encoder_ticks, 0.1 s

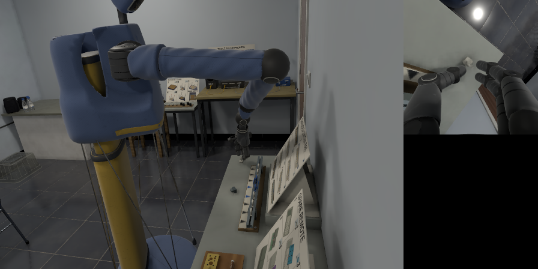R joints 88 23 -125 114 -38 -16 73, 575 46 49, 2 32 -95, -16 94 31, 20, tips 0 -21 176, 15 21 178, -15 21 178. Torso joints 837. Base. Camera 273 -1456 798, 5 93 -37, 99 -9 -10
3046,2310,623,3348,1618,1871,2876,20,0,-21,176,15,21,178,-15,21,178,837,0,0,2048

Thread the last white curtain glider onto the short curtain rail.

3035,2308,621,3339,1624,1865,2867,20,0,-22,176,15,22,178,-15,21,179,837,0,0,2048
